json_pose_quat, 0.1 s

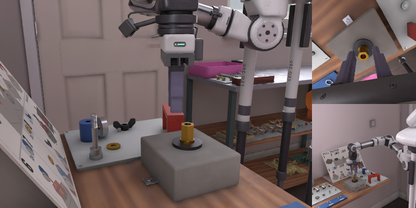R 674 205 131, -1 0 -100, -44 -90 1, 31. Camera 934 616 256, -46 -85 -25, -88 47 0
{"arm": {"position": [0.674, 0.205, 0.131], "rotation": [0.002, 0.974, -0.225, -0.003], "gripper": 0.031}}

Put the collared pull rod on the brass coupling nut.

{"arm": {"position": [0.709, 0.172, 0.141], "rotation": [0.002, 1.000, -0.021, -0.003]}}
